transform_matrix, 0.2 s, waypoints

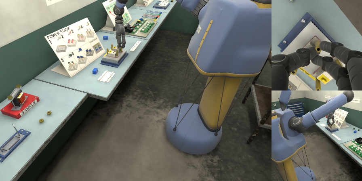R 710 -170 925, -1 1 -100, -27 96 1, 0, tips 0 -11 175, 15 15 177, -15 -1 173. Base. Camera 750 1185 1579, -10 -77 -63, -99 11 3
matrix: -0.962 -0.272 -0.010 0.710 -0.272 0.962 0.006 -0.170 0.008 0.008 -1.000 0.925; gripper: 0.000; thumb: 0.000 -0.011 0.175; index: 0.015 0.015 0.177; middle: -0.015 -0.001 0.173
base: 0.000 0.000 0.000

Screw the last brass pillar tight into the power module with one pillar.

matrix: -0.986 0.164 -0.009 0.710 0.164 0.987 0.001 -0.172 0.009 -0.001 -1.000 0.925; thumb: 0.000 0.012 0.162; index: 0.015 -0.007 0.168; middle: -0.015 -0.010 0.168
